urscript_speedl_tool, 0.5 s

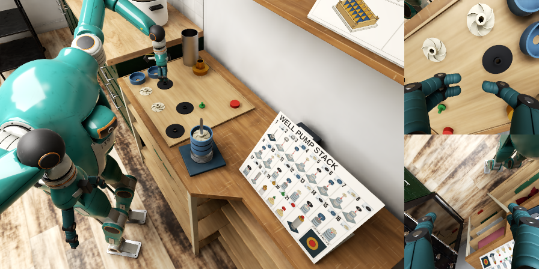R -276 595 283, 0 100 -1, 10 1 99, 126, tips 0 -75 146, 12 74 147, -12 74 147. L -190 823 1103, 5 100 -2, 0 2 100, 33, tips 0 25 129, 12 -25 131, -12 -25 131. Base. Camera 1730, 0 75 66, 100 1 0

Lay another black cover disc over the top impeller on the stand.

speedl(in_tool([0.000, 0.000, 0.000, 0.00, 0.00, 0.00]), a=5) # right
rq_move(0) # right
set_thumb([0.000, 0.000, 0.000]) # right
set_index([0.000, 0.000, 0.000]) # right
set_middle([0.000, 0.000, 0.000]) # right
speedl(in_tool([0.052, 0.128, 0.090, -0.04, 0.06, -0.41]), a=5) # left
rq_move(189) # left
set_thumb([0.000, 0.000, 0.000]) # left
set_index([0.000, 0.000, 0.000]) # left
set_middle([0.000, 0.000, 0.000]) # left
set_base([0.000, 0.000, 0.000])
